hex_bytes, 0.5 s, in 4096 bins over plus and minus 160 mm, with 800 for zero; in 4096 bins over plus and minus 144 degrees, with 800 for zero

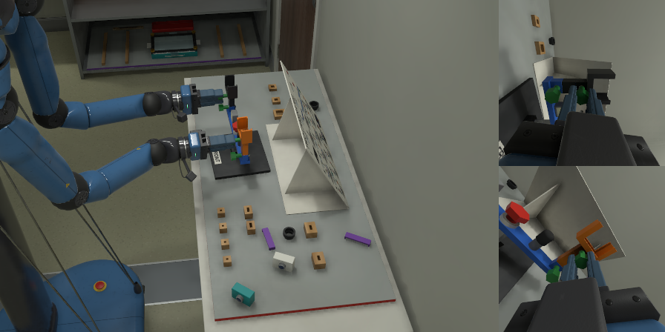R -51 1161 1304, 98 0 22, 9 -92 -38, 20. L -93 1177 1542, 98 1 19, 4 -98 -17, 20. Base. Camera 1348, 0 70 72, 100 0 0

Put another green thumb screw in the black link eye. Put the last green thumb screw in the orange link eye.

80B7F38027FB7FCB51E678097FA804800802B5EE5C800800800
